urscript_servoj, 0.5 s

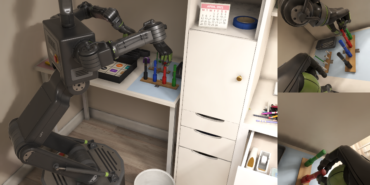R joints 102 7 -112 79 -96 102 -38, 526 -82 141, 0 0 -100, 28 -96 0, 6, tips 16 35 124, 23 57 125, 6 56 125, -10 40 59, -21 40 53. L joints 82 47 -74 134 59 -85 65, 403 102 194, 0 -1 -100, -94 33 0, 8, tips 15 -30 125, 16 -63 126, 6 -43 74, -10 -40 66, -22 -39 59. Torso joints 351. Base. Camera -402 -1419 1006, 41 73 -55, 87 -49 0
servoj([1.7834, 0.1189, -1.9560, 1.3704, -1.6821, 1.7781, -0.6704]) # right
rq_move(239) # right
set_thumb([0.016, 0.035, 0.124]) # right
set_index([0.023, 0.057, 0.125]) # right
set_middle([0.006, 0.056, 0.125]) # right
set_ring([-0.010, 0.040, 0.059]) # right
set_little([-0.021, 0.040, 0.053]) # right
servoj([1.4362, 0.8139, -1.2993, 2.3345, 1.0296, -1.4866, 1.1399]) # left
rq_move(234) # left
set_thumb([0.015, -0.030, 0.125]) # left
set_index([0.016, -0.063, 0.126]) # left
set_middle([0.006, -0.043, 0.074]) # left
set_ring([-0.010, -0.040, 0.066]) # left
set_little([-0.022, -0.039, 0.059]) # left
set_torso([0.351])
set_base([0.000, 0.000, 0.0000])

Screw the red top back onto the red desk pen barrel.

servoj([1.6925, -0.1099, -2.0919, 0.6441, -1.1071, 2.0078, -0.0760]) # right
rq_move(255) # right
set_thumb([0.017, 0.051, 0.119]) # right
set_index([0.022, 0.048, 0.122]) # right
set_middle([0.006, 0.049, 0.122]) # right
set_ring([-0.010, 0.042, 0.057]) # right
set_little([-0.021, 0.041, 0.051]) # right
servoj([1.4363, 0.8139, -1.2993, 2.3363, 1.0295, -1.4870, 1.1414]) # left
set_index([0.015, -0.063, 0.126]) # left
set_ring([-0.010, -0.040, 0.065]) # left
set_little([-0.021, -0.039, 0.060]) # left
set_base([0.000, 0.000, 0.0003])
